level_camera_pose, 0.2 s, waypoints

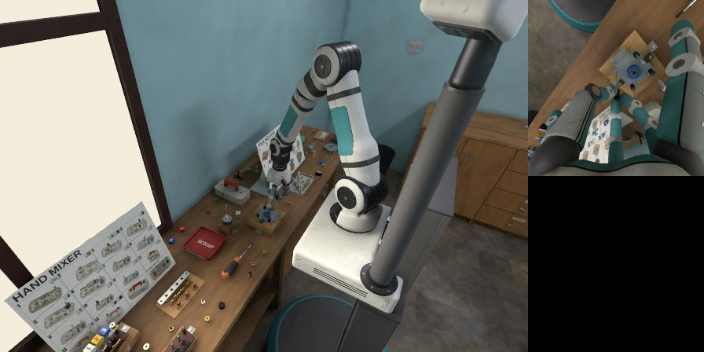R 73 807 934, -1 100 0, -76 -1 65, 9, tips 0 -11 147, 102 -33 138, 8 11 147, -8 11 147, -101 -33 139. Base. Camera 958, 1 60 80, 100 -2 0
R518702484499600500424499565009t500500500i500500500m500500500r500500500l500500500 B500500500

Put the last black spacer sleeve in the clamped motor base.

R518702484499600500424499565000t500504498m498498498r503497498 B500513500
